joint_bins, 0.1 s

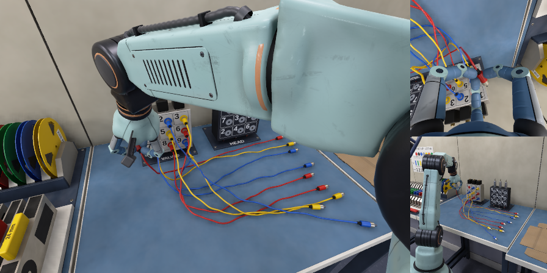R joints -29 2 89 -12 59 -14, 477 220 157, 34 10 -94, 65 70 30, 9, tips 0 -11 131, 11 11 133, -10 -1 130. Torso joints 107. Base. Head -18 38. Camera 76 183 488, 75 -24 -62, -31 -95 0

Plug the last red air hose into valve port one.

130 128 129 121 122 150 0 128 128 128 128 128 128 128 128 128 128 128 128 128 128 128
